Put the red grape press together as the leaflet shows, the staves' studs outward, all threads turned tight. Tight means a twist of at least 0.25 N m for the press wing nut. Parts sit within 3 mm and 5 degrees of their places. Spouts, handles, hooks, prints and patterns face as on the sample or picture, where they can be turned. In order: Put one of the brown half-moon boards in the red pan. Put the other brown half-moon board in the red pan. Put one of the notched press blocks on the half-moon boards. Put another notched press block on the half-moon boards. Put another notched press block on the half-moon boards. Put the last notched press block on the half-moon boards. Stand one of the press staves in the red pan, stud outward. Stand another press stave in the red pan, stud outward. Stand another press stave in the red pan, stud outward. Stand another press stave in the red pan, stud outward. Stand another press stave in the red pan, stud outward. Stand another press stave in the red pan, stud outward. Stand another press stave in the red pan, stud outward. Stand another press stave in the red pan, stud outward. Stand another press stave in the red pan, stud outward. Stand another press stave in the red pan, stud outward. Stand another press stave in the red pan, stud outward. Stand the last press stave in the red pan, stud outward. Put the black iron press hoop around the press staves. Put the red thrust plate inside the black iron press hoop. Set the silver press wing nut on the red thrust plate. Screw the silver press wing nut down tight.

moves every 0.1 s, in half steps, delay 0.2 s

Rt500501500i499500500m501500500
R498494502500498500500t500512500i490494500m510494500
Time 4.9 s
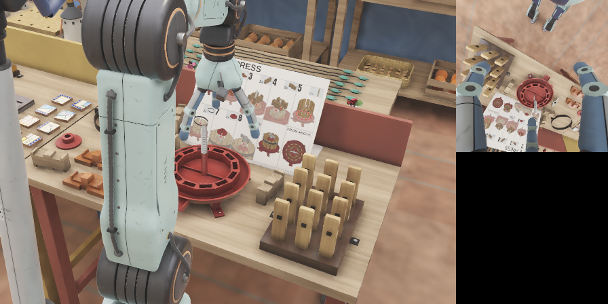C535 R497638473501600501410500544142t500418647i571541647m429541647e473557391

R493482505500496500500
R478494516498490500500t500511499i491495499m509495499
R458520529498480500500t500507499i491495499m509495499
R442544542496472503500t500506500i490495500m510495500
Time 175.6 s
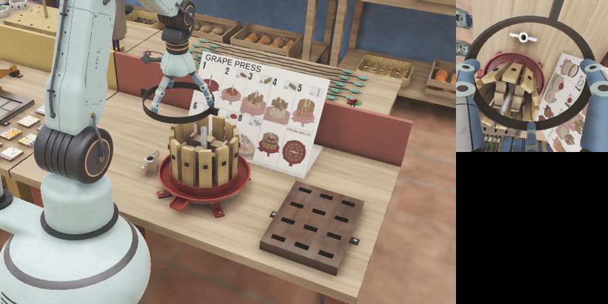C535 R471676560500600502565499576142t500407640i578543642m422543643e438564496

R566516422
R546528448
R521534478
R505524495
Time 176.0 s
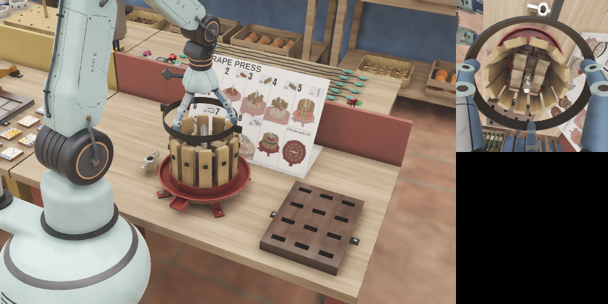C535 R486678541500600502565499576142t500407640i578543642m422543643e440562489

hold
R500500498
hold
hold
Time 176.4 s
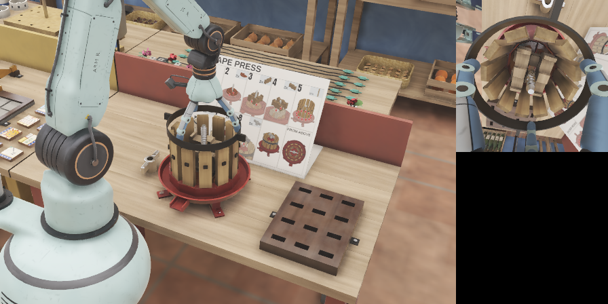C535 R487682540500600501565499576142t500407640i578543642m422543643e442563490

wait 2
R500500502
R503504504
R505506503500502498500
R502508502
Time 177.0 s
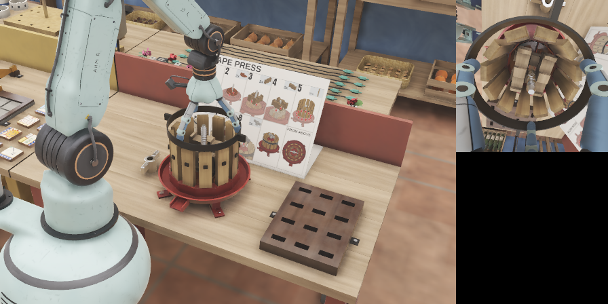C535 R488683540500600501565499576142t500407640i578543642m422543643e442563490

R500510500
R500510500
R500508500
R498508500
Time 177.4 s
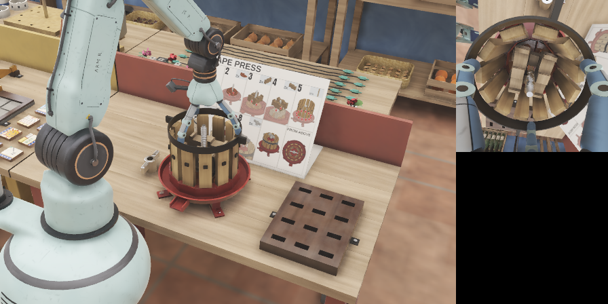C535 R488686540501600501566499575142t500407640i578543642m422543643e444564492

R498510500
R500510500
R500510498
R500510498
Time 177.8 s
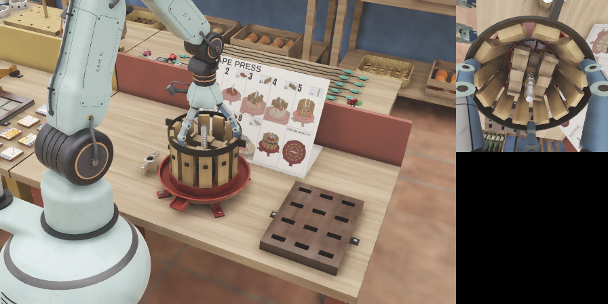C535 R488688540501600501566499575142t500407640i578543642m422543643e444564493

R500510500
R500510502
R500510500
R500510500
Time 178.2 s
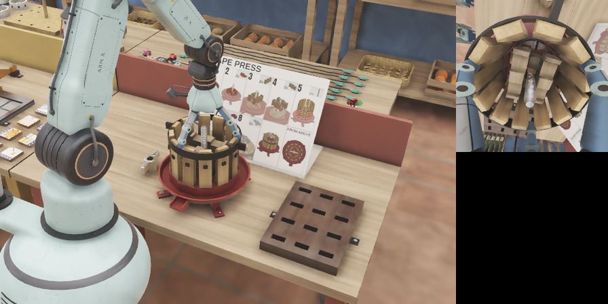C535 R488690540501600501566499575142t500407640i578543642m422543643e446565494

R500508500
R500508500
R500510500
R500510500
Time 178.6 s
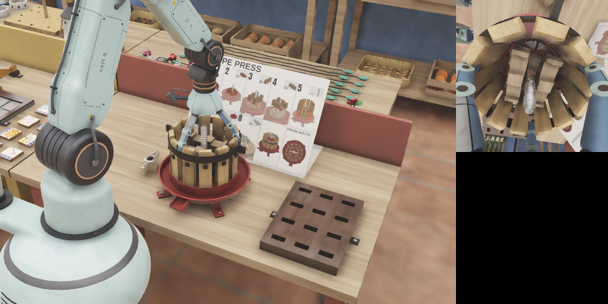C535 R488693540501600501566499575142t500407640i578543642m422543643e447566496

R500510500
R500510500
R500498500t500494497i505506497m490509492
Rt500492496i504508497m487511490
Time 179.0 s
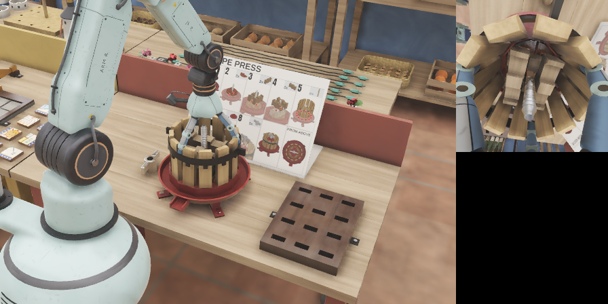C535 R488694540502600501566498575142t500406640i578543642m422543643e448566497

Rt500489494i504510496m486513487
Rt500486491i507512493m486514487
Rt500482487i511513490
Ri514514487m487515487
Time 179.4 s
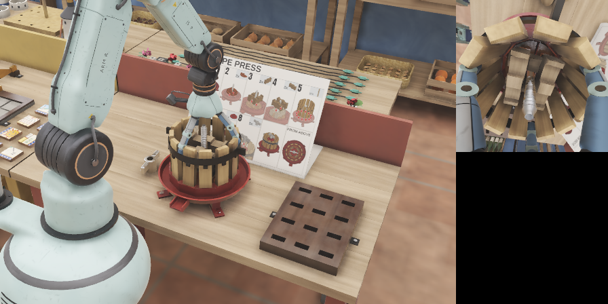C535 R488694540501600501566499575142t500408642i577545643m421544642e447566497

R500500500
R498498498
R498498498
hold
hold
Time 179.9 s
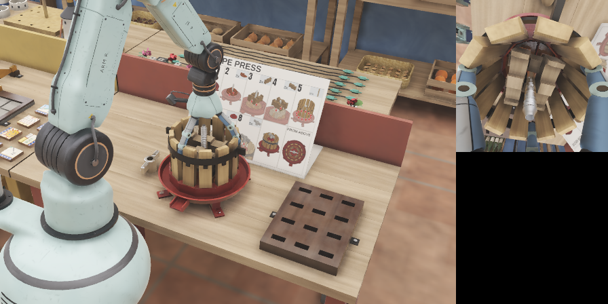C535 R487694540501600501566499575142t500408641i578545642m422546642e447566497

Rt500495497i505503497m495502498
Rt500498499i502501499m498501499
R500490498t500499500i501500500m499500500
R500480498t500500501
R500472498t500501500m499501499
R500472500t500500499
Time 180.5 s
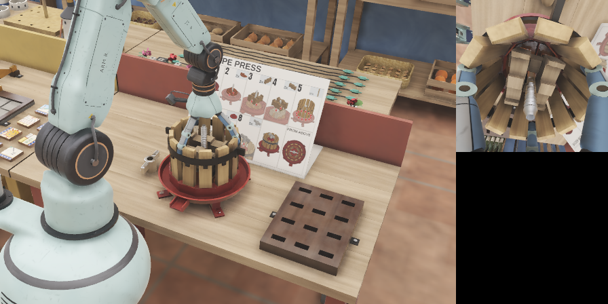C535 R487693540501600501566499575142t500408641i578545642m422545642e447566496

R500472500
R500468502t500499500
R500468500t500501501i499500500m500500501
R500472500t500505503i496498502m504498503
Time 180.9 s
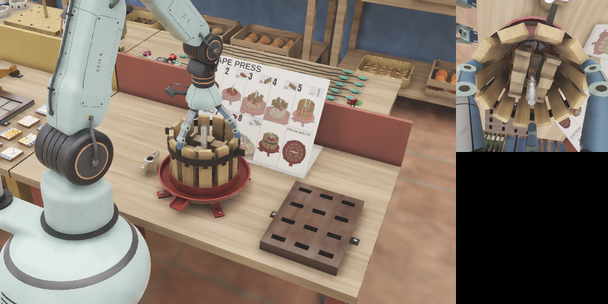C535 R487687540501600501566499575142t500409641i579545642m421546641e444564493

R500484500t500507504i495497503m506496504
R500496500t500507504i495497504m506496504
Rt500505503i496498503m505497503
Ri497498502m503498502
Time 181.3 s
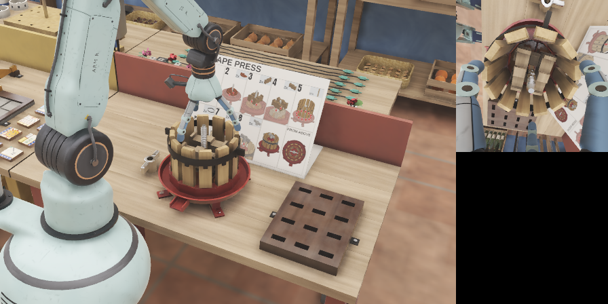C535 R487682540501600501566499575142t500412644i576544643m424545643e442562490

Rt500502501
hold
hold
Ri499500500
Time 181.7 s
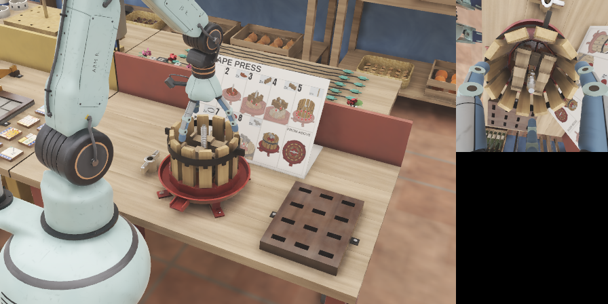C535 R487682540501600501566499575142t500417647i572541646m428542646e442562490

hold
hold
hold
hold
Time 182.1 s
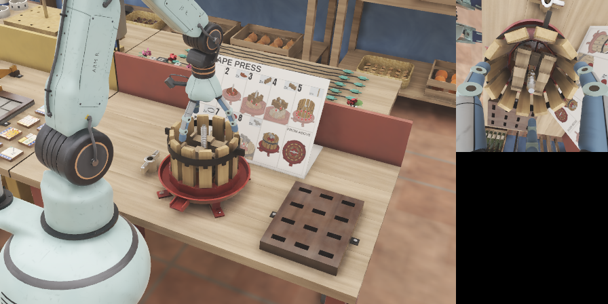C535 R487682540501600501566499575142t500418647i571541647m429541646e442562490

hold
R491486506500496500500t500502500i498499500m502498500
R476474512500492500500t500512500i490494500m511494500
R444484526500480500500i490494500m510494500
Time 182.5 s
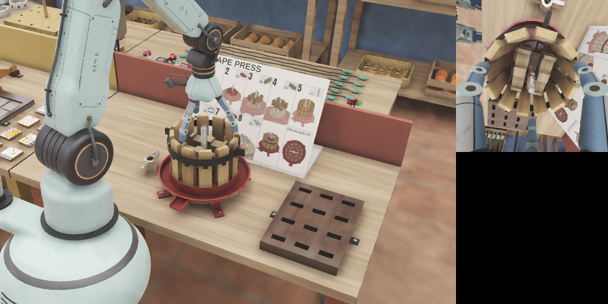C535 R487682540501600501566499575142t500418647i571541647m429541647e442563490

R414502541500470500500t500510500i490494500m510495500
R397512550500464500500t500507500i491494500m509495500
R391514553500462502500t500506500i490494500m510494500
R387514554500460502500t500505500i490494500m509494500
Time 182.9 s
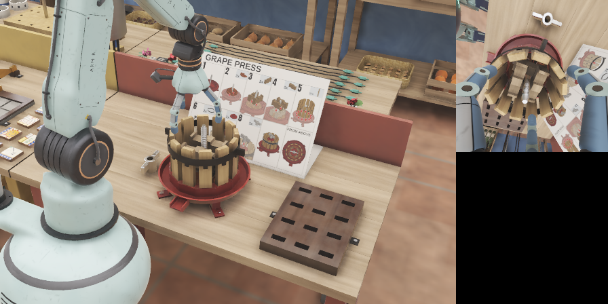C535 R476679545502600501555499584124t500430647i560535647m440535647e437561488

R387516554500460502500t500506500i490495500m509494500
R387520554500462502500t500507500i490495500m510494500
R389524553500462502500t500508500i490494500m510495500
R389528553500462502500t500508500i490494500m510494500
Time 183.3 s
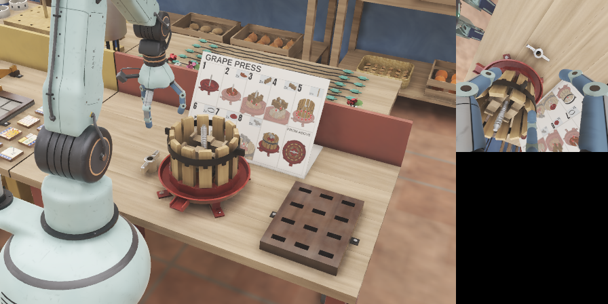C535 R452682557502600500529499596102t500437647i549528647m450529647e433562493

R391530553502462502500t500508500i491494500m510494500
R391534553502462502500t500508500i496497500m504497500
R393538553500462502500t500508500i496498500m505498500
R393542553500462502500t500511500
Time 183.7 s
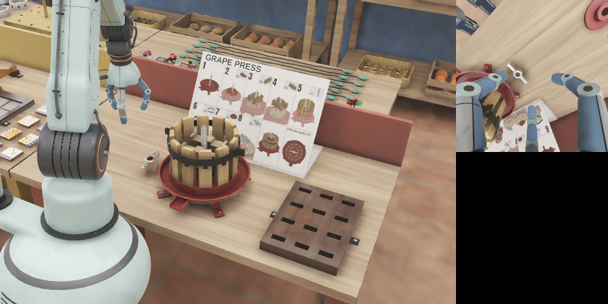C535 R425689570502600501497499600075t500448647i537521647m463521647e426567507

R397546552500464502500t500503499i493496499m507496499
R397548552500464502500t500512497i482490494m518489494
R395550552500464502500t500505499i496498499m504497499
R397550552502464502500t500503500i505503501m495503501
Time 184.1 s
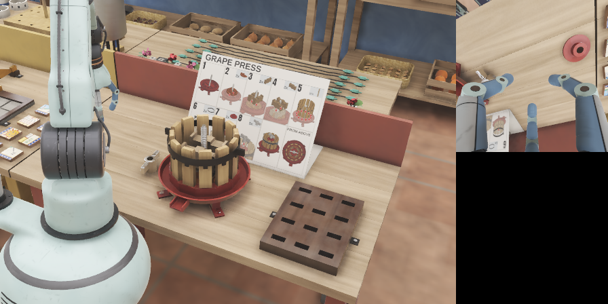C535 R405697580501600501473500596064t500457647i534519647m467520647e419574517

R401552549502466502500
R418564540500472502500
R438576531500478502500
R469568519502488502500
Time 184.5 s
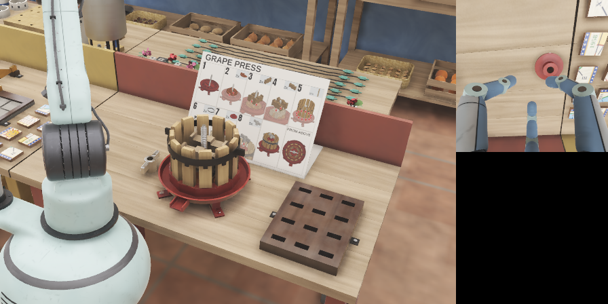C535 R382707590501600501448500586058t500462646i531518646m469518646e406586530

R491550508
R500526500
R502510500
hold
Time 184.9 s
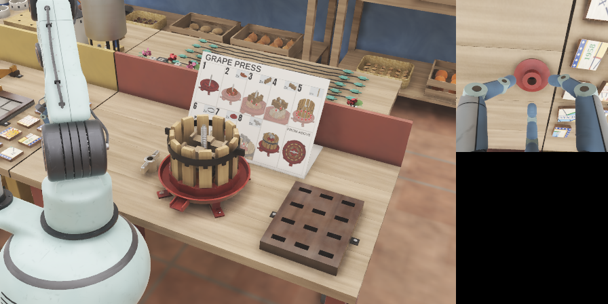C535 R374721595501600501440500580062t500461646i534520647m466520647e400597537

hold
R500514502
R500530502
R500536502
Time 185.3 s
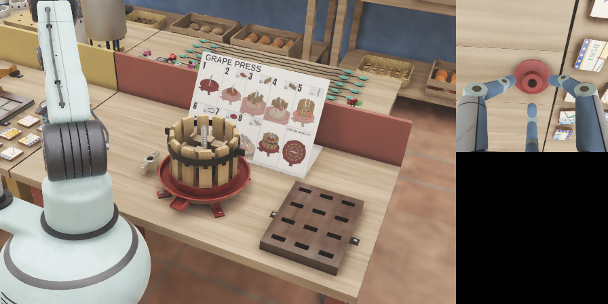C535 R374723595500600501440499580062t500461646i534520647m466520647e400598538

R500530500
R500518500
hold
hold
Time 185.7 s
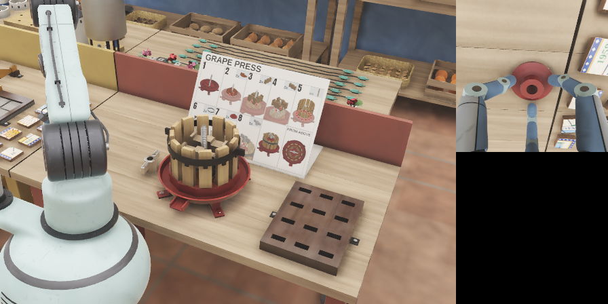C535 R374729595500600501440499580062t500461646i534520647m466520647e399602540

hold
Rt500504500i496497500m504497500
hold
Rt500504500i496497500m504497500
Rt500504500i495498500m505498500
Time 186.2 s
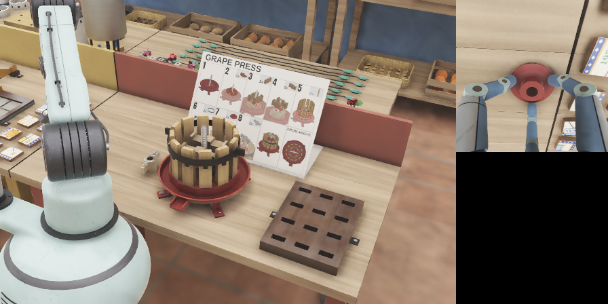C535 R374730595500600501440499580059t500463646i532519647m468519647e399603541

Rt500504500i495498500m505498500
Rt500504500i495498500m505498500
Rt500504500i496497500m504497500
Rt500504500i496497500m504497500
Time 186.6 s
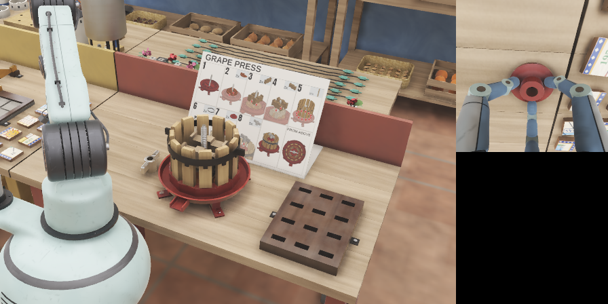C535 R374730595500600501440499580047t500468646i527516647m473516647e399603541

Rt500504500i496497500m504497500
Rt500504500i500500499m505498500
Rt500499500m505498500
Rm505498500
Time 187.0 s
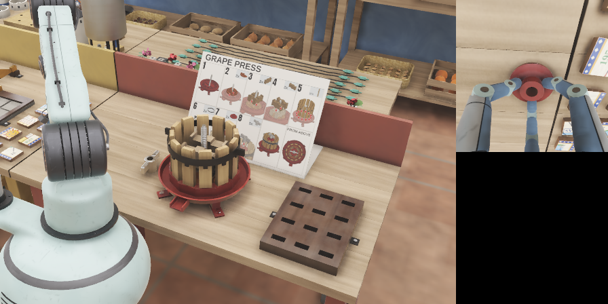C535 R374730595500600501440499580039t500472646i524514647m478513647e399603541

Rt500506498i491495497m507496497
Rt500518494i478487491m519488489
Rt500523490i472484485m525485483
hold
R502488498m525485483
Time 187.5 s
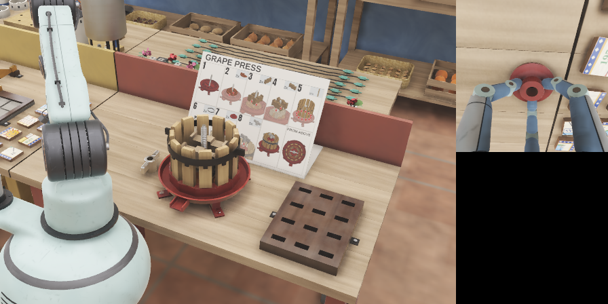C535 R374730595500600501440499580034t500473646i523513646m481511646e399603541

R502468498t500522490i473484484m526485483
R521448490500506500500t500523489i471482483m528485482
R554436473500516500500t500526487i469480479m531483478
R582432460500522500500t500529485i466479476m533481475
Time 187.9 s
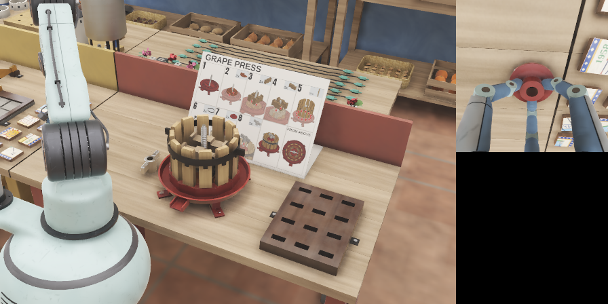C535 R374726594500600501440499580033t500474646i522514646m481511646e399601539

R598430453500526500500
R601432450498528500500m533482475
R599434451498528500500t500528485
R597436451498528500500
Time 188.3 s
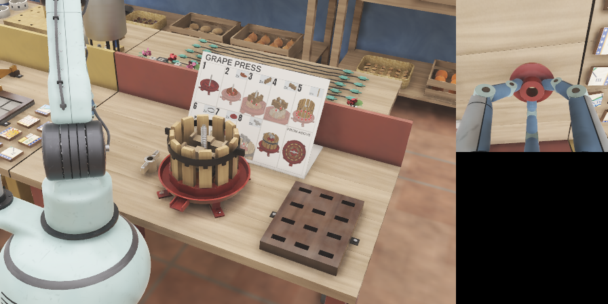C535 R392711586500600502455498589033t500474646i522514646m481510646e410586530

R599436451498528498500
R603436450498528498500
R601440450500528498500
R603444448500530498500
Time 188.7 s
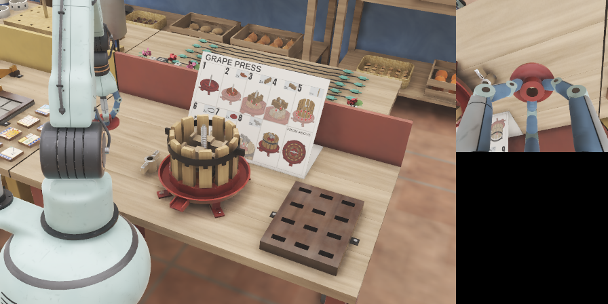C535 R414698575500600501475499597033t500474646i522514646m481511646e422573516

R605446448498530498500
R607450449498530500500
R607454449500530500500i467477476m534483476
R609456449500530498500
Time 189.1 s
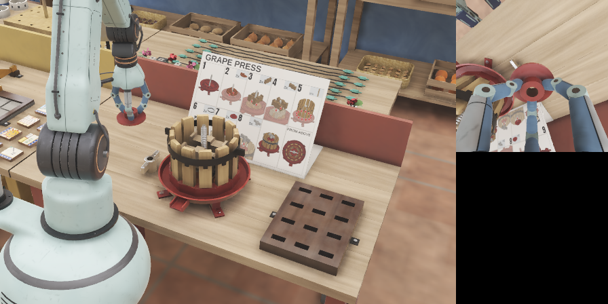C535 R437686564500600501496499600033t500474646i522514646m481511646e430565501

R609460449498530498500
R611462447498532498500
R613462448500532498500
R609466449500530498500
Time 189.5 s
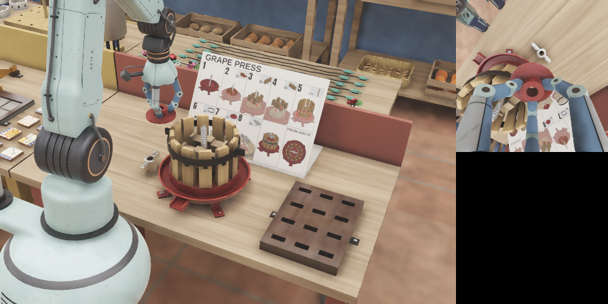C535 R460677552500600501519499598033t500474646i522514646m482511646e433561489

R605474450498530498500
R583492462498524498500
R547518480500512498500
R519526495500504498500
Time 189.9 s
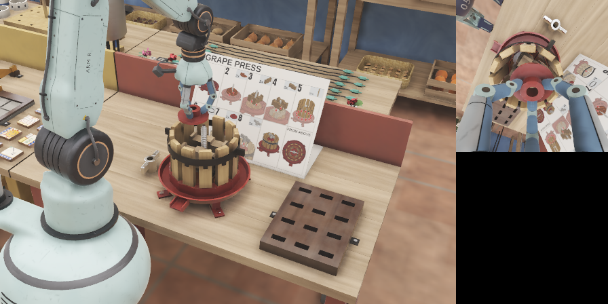C535 R483671541500600501541499591033t500474646i522514646m482511646e436560484

R506514499
hold
R500498500
hold
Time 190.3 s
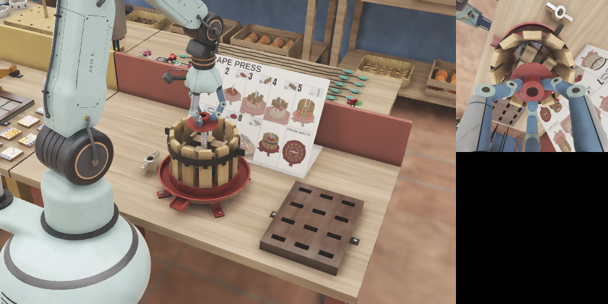C535 R487676539501600501544499590033t500474646i522514646m482511646e439561487

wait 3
R502500500
R504504501
R504510501
R502516500i466477475m533483477
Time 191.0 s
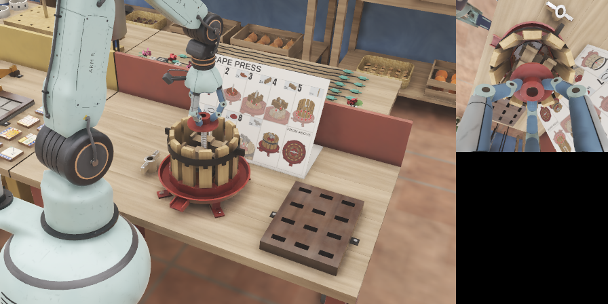C535 R487676539501600501544499590033t500474646i522514646m482511646e439561487

R500522498
R500526498
R500530500
R500534502
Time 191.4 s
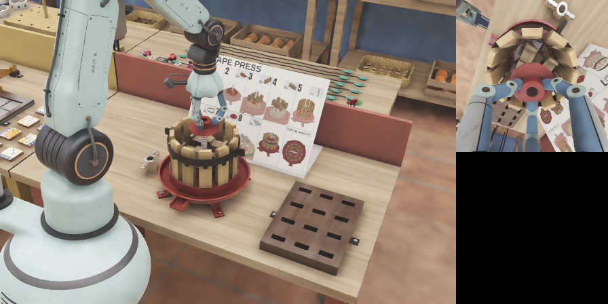C535 R488680540501600501544499590033t500474646i522514646m482511646e441562489

R500536500
R500534500
R500526500
R500516500
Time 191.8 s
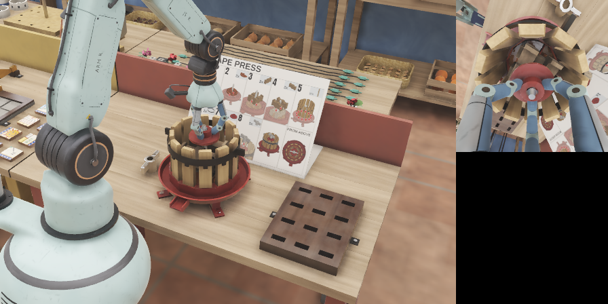C535 R488687540501600501544499590033t500474646i522514646m482511646e444564493

hold
R500500498
hold
hold
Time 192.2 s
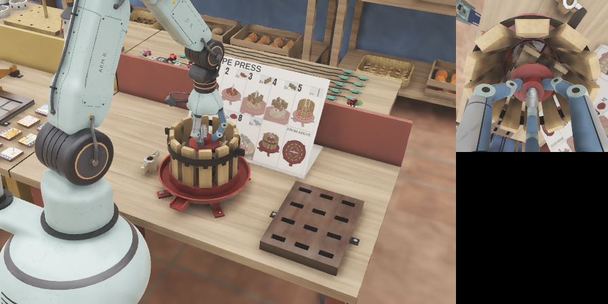C535 R488692540501600501544499590033t500474646i522514646m482511646e447565495

R500500500t500522490i473482483m526487485
R500502500t500508497i490493496m510495496
Rt500499500i501500500m499500500
R498498500t500497500i503501500m498501500
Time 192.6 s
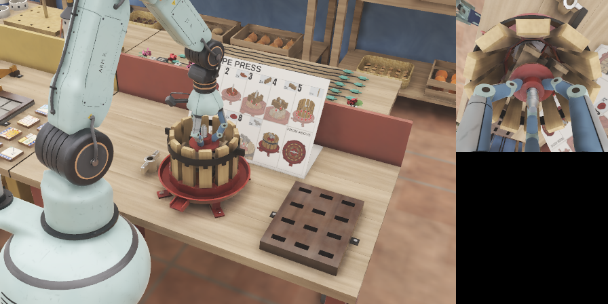C535 R488692539501600501544499590033t500474646i522514646m482511646e447565495

R498482500t500495500i504502500m496502500
R496462503t500490500i508504500m488507500
R477448510500492500500
R453448520500480500500t500496500i504502500m492504500
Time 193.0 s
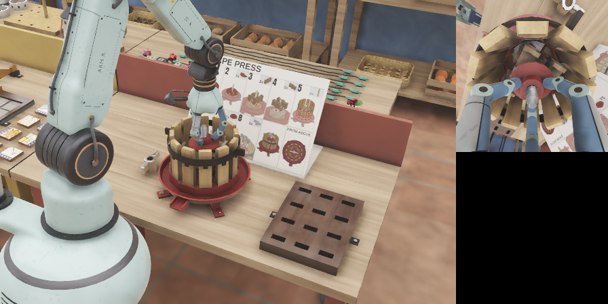C535 R488689540501600501544499590041t500470646i526516646m478513646e446565494

R423468535500468500500
R399488548500460500500
R387500552500454500500
R387508552500454502500
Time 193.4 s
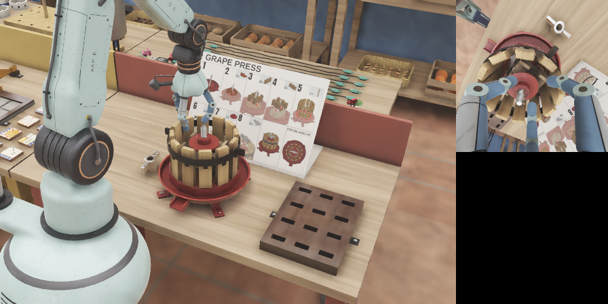C535 R475681546501600501527499596056t500464646i531518646m469518647e438562489

R395534548500458502500
R410562542500464502500
R438594529500476502500
R470614515500488502500
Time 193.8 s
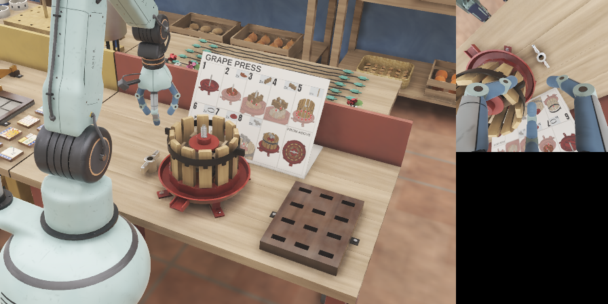C535 R452685556502600501495499600056t500464646i531518646m469518647e434562493

R489622506
R498616500
R502586500
R502558500
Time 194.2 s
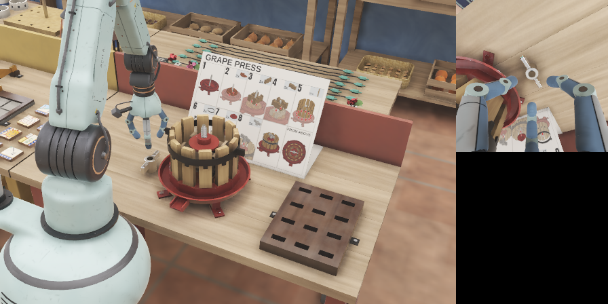C535 R445709560501600501487500599056t500464646i531518646m469518647e436571511

R500528500
hold
R500500498500498500500
hold
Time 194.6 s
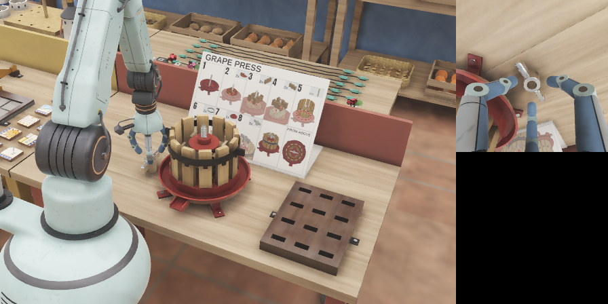C535 R445720560500600501487499599056t500464646i531518646m469518647e438578521

hold
R500514500
R500530500
R500536500
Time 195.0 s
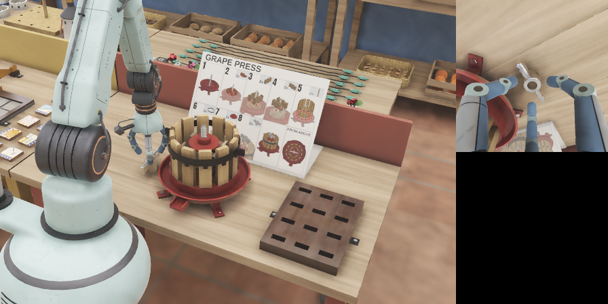C535 R445720559500600501486499599056t500464646i531518646m469518647e438578521

R500530500
R500518500
hold
hold
